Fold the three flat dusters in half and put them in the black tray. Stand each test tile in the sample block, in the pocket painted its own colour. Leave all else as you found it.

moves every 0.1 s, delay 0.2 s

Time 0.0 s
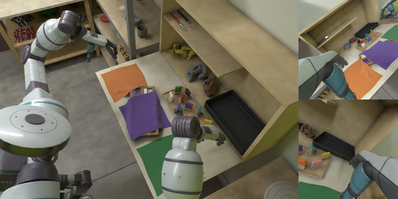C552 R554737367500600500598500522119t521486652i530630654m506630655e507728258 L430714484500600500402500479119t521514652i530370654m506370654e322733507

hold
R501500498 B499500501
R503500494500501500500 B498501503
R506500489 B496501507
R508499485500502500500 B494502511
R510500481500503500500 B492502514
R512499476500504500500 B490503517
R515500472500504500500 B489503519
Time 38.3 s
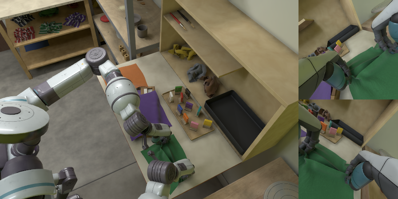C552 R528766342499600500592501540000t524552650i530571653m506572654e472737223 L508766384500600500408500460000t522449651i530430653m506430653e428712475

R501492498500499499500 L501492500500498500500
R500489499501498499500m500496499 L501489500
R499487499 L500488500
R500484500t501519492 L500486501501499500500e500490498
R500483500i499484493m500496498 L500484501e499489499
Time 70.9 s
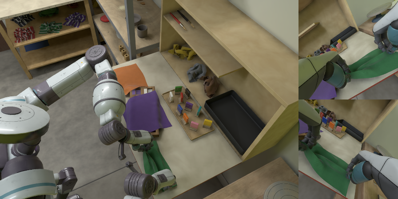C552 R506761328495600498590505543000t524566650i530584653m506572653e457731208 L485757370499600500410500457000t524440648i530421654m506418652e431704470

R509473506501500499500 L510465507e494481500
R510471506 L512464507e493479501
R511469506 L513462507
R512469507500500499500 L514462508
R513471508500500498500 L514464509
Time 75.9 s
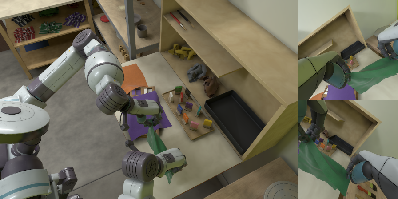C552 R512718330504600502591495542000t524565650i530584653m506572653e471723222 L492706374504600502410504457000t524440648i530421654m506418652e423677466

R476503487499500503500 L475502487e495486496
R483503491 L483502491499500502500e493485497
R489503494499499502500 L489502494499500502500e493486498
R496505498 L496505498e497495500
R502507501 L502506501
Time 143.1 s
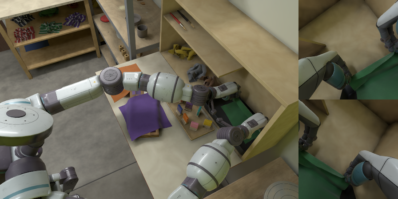C552 R629746395556580524573439532000t521553653i530566655m506561653e502726288 L609746440556580524427561468000t521443649i529432654m506433653e447720448

R487513494496502510500 L489513495496502510500
R487513495496501510500 L489515496496501510500
R488513495496501510500 L490515496496501510500
R488512495495502511500 L491513496495502511500
R490511496495502510500 L493511497495502510500
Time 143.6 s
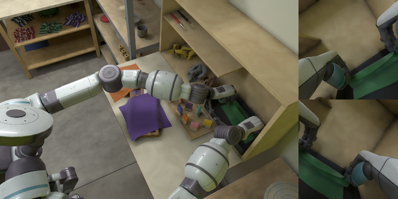C552 R622753392544588518582453533000t521553653i530566655m506562654e502724286 L603752438544588518418547467000t521443649i529432654m506433653e446718450

R494506498497501507500 L496506499497501506500
hold
L500500500500500501500
R500500500
hold
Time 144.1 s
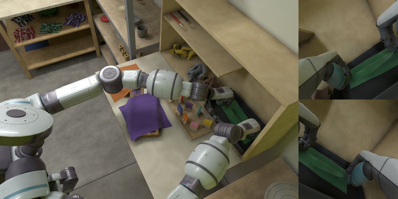C552 R617757390532594512588466534000t521553653i530566655m506562654e502722287 L600757436533594512413535466000t521443649i529432654m506433653e446719449

hold
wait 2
R502502500 L502502501
R503504501499500501500 L505505502500500501500
R504506502499500502500 L508508503499500502500
R505507502 L509509503
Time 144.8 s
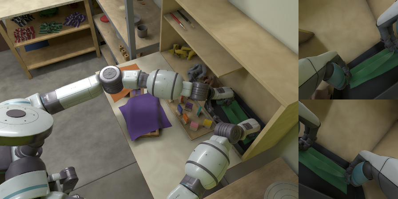C552 R617757390532594512588466534000t521553653i530566655m506562654e502722287 L600757437532594512412534466000t521443649i529432654m506433653e447719448

R504508501500500502500 L507509504500500502500
R502508502 L505509502
R501507501 L503508502
R501507500499501500500 L501508500
R501506500 L500507500
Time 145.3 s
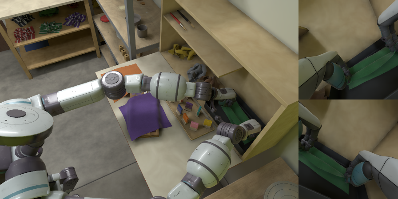C552 R619761391529595512589469534000t521553653i530566655m506562654e502723291 L603761438529595511411531466000t521443649i529432654m506433653e450722441

R500506500 L500507500
R500506500 L500506501
R500505499 L500506500
hold
hold
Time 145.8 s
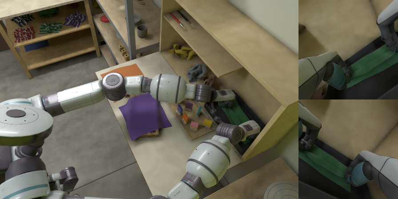C552 R619764391529595511589469534000t521553653i530566655m506562654e503724291 L604764438529595511411531466000t521443649i529432654m506433653e450724441

R501503500
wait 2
R501502500 L501502501
R501501500 L501500501
R501501499499499502500 L499500500499499502500
R500501499499498503500 L497500499498498503500
R499501499498498504500 L495500497498498504500
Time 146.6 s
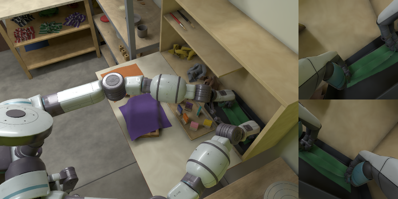C552 R619764391529595511589469534000t521553653i530566655m506562654e503725291 L604764438529595511411531466000t521443649i529432654m506433653e450724441

R498502498498499504500 L493500496499499504500
R498501498498499504500 L491500495499499504500e498492504
R498502498498499504500 L489500496498498504500
R498500498499498504500 L489500495498498504500
R498500498499498504500 L489501495498498504500
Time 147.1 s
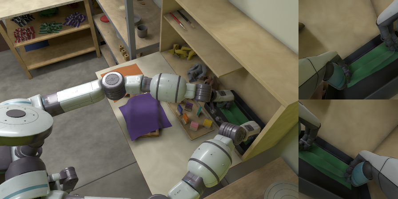C552 R618764390523597509589475537000t521553653i530566655m506562654e503724292 L600764436523597510411525463000t521443649i529432654m506433653e450723441

R499500497498499504500 L491500496498499504500
R499501498498499504500 L493500497499499504500
R499501499 L496501498499499503500
hold
hold
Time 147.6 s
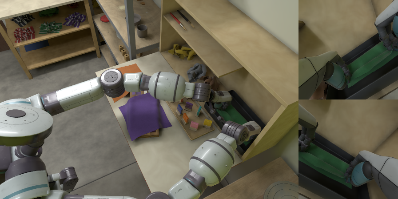C552 R617764390516598507590482540000t520553653i530566655m506562654e503723294 L595764434517598507410518460000t521443649i529432654m506433653e449720444

hold
hold
R502492501502500496500 L501492501502500496500
R504484501504499491500 L503483502504499491500
R506476502505499488500 L505475503505499488500
R507474504505498488500 L506473502506499488500
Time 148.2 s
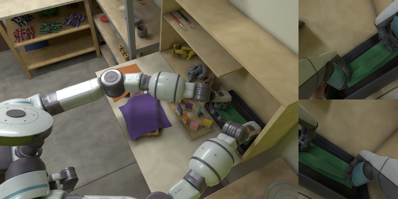C552 R617763390517598508590481540000t520553653i530566655m506562654e503723294 L595764434518598508411519460000t521443649i529432654m506433653e449720444

R510474505506499488500 L509473504506499488500e495490506
R513476506506500487500 L512475505506500487500e497490504
R515477508507500486500 L516476508506500486500
R517478509507500486500 L517477509507500486500
R518482508507500486500 L518483509507500486500
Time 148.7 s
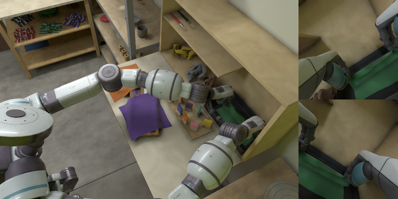C552 R622751392537591517583459538000t520553653i530566655m506562654e502722289 L600750436537591517418541461000t521443649i529432654m506433653e446715449

R518489508506500486500 L518488508507500487500
R518497509505500488500 L518497508505500489500
R519501509505500490500 L518501508504500490500
R517504507504500491500 L516504508504500491500
R513505506503500492500 L512505506504500492500
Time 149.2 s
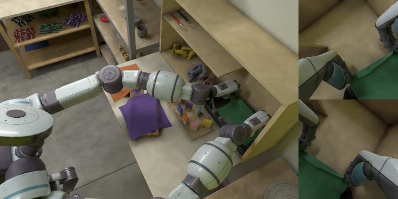C552 R632742396556578526571438533000t520553653i530565655m506562654e503726291 L609742440556579526429562467000t521443649i529432654m506433653e447717446

R507506503502500495500 L507506503503500494500
R503506501 L503505502
R501505500 L501504501
R500505500 L500504500500500501500e500498498
R498502499499500503500 L497504499498500504500
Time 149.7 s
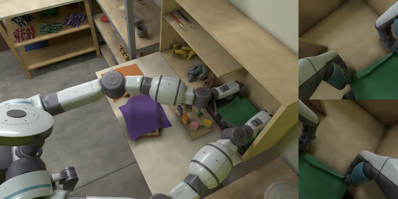C552 R638744399564571530564430530000t520553653i530565655m506562654e503732296 L615744443564570530436571470000t521443649i529432654m506433653e450722443

R494501497497500507500 L493501497496500507500
R488497494496500509500 L487498494495500509500
R483498492495500510500 L482497492495500510500
R481498490495500510500 L480499491496500511500
R482499491495500510500 L481501490495500511500
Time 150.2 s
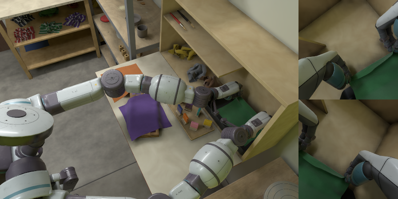C552 R635746398558577527569436532000t520553653i530565655m506562654e503728295 L612745442559576527431565467000t521443649i529432654m506433653e449720444

R484504492495500511500 L483503492495500511500e495488507
R486507493495500511500 L485506493495500511500
R486512494495500511500 L487511494495500511500
R487515494495500511500e500490501 L487517494494500511500
R489517495495500512500e500494504 L489518495495500511500
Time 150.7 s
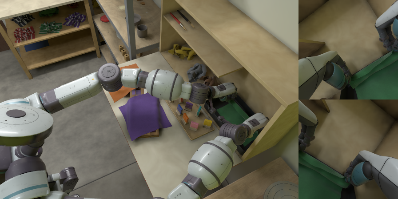C552 R626747393544587520579451537000t520553653i530565655m506562654e502722289 L603746438544587521421549463000t521443649i529432654m506433653e446714449

R491515496495500511500e501496507 L491516496495500511500
R492517497495500510500 L492516497496500510500
R495514497496500507500 L494514497496500508500
R495513497497500506500 L495513497497500506500
R496513497497500506500 L496513498497500506500
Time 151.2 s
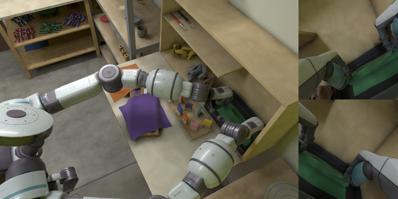C552 R620755391528595513586470541000t520553653i530566655m506562654e502719291 L596755435528595513414530460000t521443649i529432654m506433653e447716448

R497512498497501507500 L496512499497500506500
R498510499497500506500 L497510499497500506500
R498506500498500504500 L499506500
hold
hold
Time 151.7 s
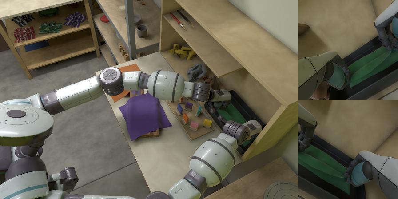C552 R617761390517598508589481542000t520553653i530566655m506562654e503720294 L594761433518598508411519459000t521443649i529432654m506433653e448719445

hold
hold
hold
R503494501501500497500 L503494502502500497500
R506486503503500493500 L506487503503500494500e498492503
R509481504504500491500 L509481505504500491500
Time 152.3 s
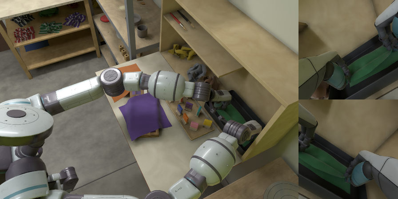C552 R617762389516598507589483542000t520553653i530566655m506562654e503720295 L594762433516598507411518459000t521443649i529432654m506433653e448719445

R511481505505500491500 L512480505504500491500
R513483506505500491500 L514483507505500491500
R515486507504500490500 L517486508505500491500
R517488508504500490500 L518488508505500490500
R518489509504500491500 L519488509504500490500
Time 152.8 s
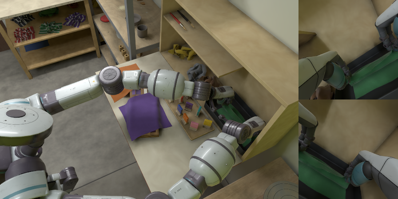C552 R622754392529595514586468540000t520553653i530566655m506562654e502719293 L599753436529595513414532460000t521443649i529432654m506433653e448716445

R517491508505500491500 L517491509504500490500
R515494507504500491500 L516494508504500491500
R512500506503500493500 L514499506504500493500
R511503505502500495500 L513503506
R510506503502500497500 L512508506501500497500
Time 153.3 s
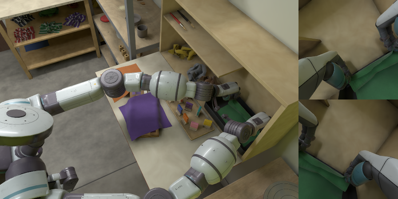C552 R631748396543588520580453537000t520553653i530566655m506562654e503721297 L609748441543588520420548463000t521443649i529432654m506433653e450718440

R508508503501500497500 L511509505501500497500
R507509503501500497500 L508508505502500497500
R505508504501500497500 L506506503
L504504502501499498500
hold
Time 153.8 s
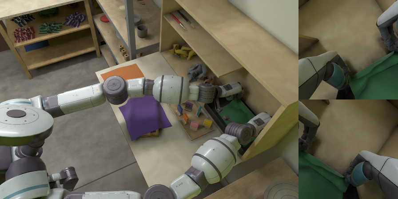C552 R636751398548585522577447536000t520553653i530566655m506562654e503724301 L615751443548585522423553464000t521443649i529432654m506433653e453722433

L500500500
hold
hold
hold
hold
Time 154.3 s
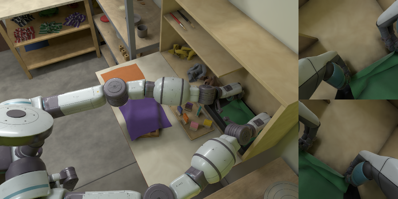C552 R636752399549584523576446536000t520553653i530565655m506562654e503725302 L616752444549584523424555464000t521443649i529432654m506433653e453723431

hold
R496498497 L495499498
R490497495 L490497495500500501500
R486495493500500501500 L485495494
R483494493 L483493492499500501500
R483495492 L483495493
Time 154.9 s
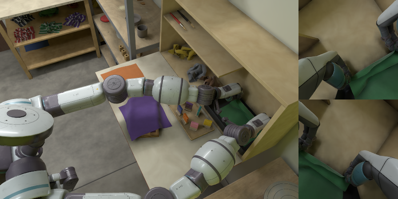C552 R634752397549584523576446536000t520553653i530565655m506561654e503725299 L613751442549584524424554464000t521443649i529432654m506433653e452722435

R484498492500500501500 L484496493499501501500
R486501493499500502500 L486500493499501502500
R487504493498500503500 L487503494499500503500
R487507495498500504500 L488508494498500503500
R488510494 L488510494498500503500
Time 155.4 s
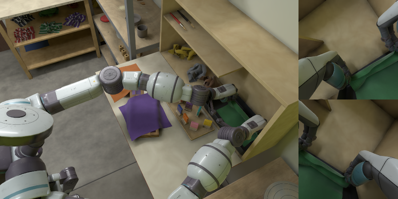C552 R626750394548585522577447536000t520553653i530565655m506562654e502724288 L605750439548585522423553464000t521443649i529432654m506433653e447719448

R489512495499500503500 L489512495498500504500
R490513496499500503500 L490512495499500504500
R492511496499500504500 L491511496499500503500
R493509496499500503500 L492509497499500503500
R495504498 L496505498
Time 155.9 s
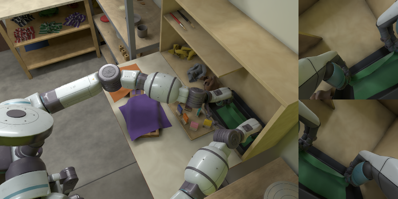C552 R620755391543588520580452537000t520553653i530565655m506562654e501725283 L599755436543588520420548463000t521443649i529432654m506433653e445720453

L498502499499500501500
L500500500
hold
hold
hold
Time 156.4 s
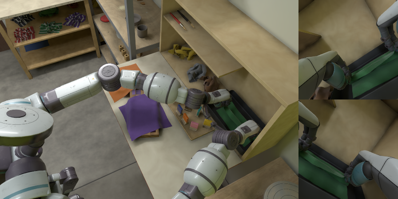C552 R618757390542589519581454537000t520553653i530565655m506561654e501725281 L598757435541589519419546462000t521443649i529432654m506433653e444721454

hold
R498501499498500503500 L498501499499500503500
R496502498497500506500 L496502498498500505500
R494502497497500507500 L494502497497500507500
R492503497497500507500 L492502497496500507500
R492503496497500507500 L492503496496500507500
R492503496497500507500e500491502 L492503497497500507500
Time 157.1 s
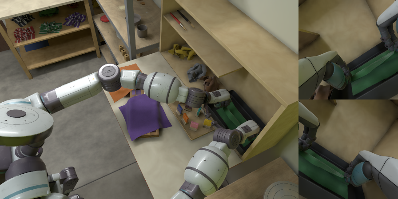C552 R617758389536592517583460539000t520553653i530566655m506561654e501723282 L596758434536592517417540461000t521443649i529432654m506433653e445720453

R493503496496500507500 L493503497497500507500
R495502497496500507500 L494502497497500507500
R497501499
hold
L500500500
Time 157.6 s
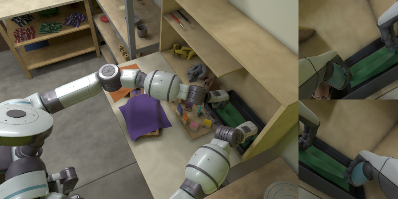C552 R613759387525596511587472541000t520553653i530566655m506562654e501720283 L592759433525596511413528459000t521443649i529432654m506433653e445719452

hold
hold
hold
R501501500500500502500t504528488i498480492m501493496 L501501500499500502500
R502502501499500503500t503521492i499485494m501496498 L502502501499500503500t502491497i501511496m501503498
R503502501498500503500t502505498i500496498m500503500 L503503501498500503500t501504501i501502499m500498500
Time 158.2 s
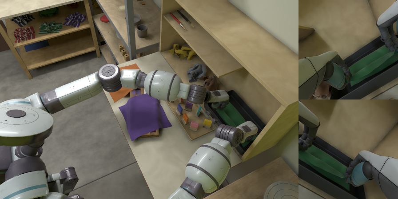C552 R612759387524597511587474541000t520553653i530566655m506562654e501720284 L591759432524597511412526459000t521443649i529432654m506433653e445719452

R503502501498500503500t502499499i502498499m500502500 L503503502498500503500t500512504i501497501m500495501
R502501501499500503500t501494500i500502499m500506500 L502501502499500503500t500517504i500493501m500491502
R501500501499500502500t502497500i500499499m500503501 L501500500500500502500t501510503i500496501m500496502
R500500500499500501500t502495500i500502499m500506500 L500499499500500501500t500507501i500495501m500495501
R500499500499500501500t502496500m500502500 L500499500499499501500t500501500i500499500m500499500
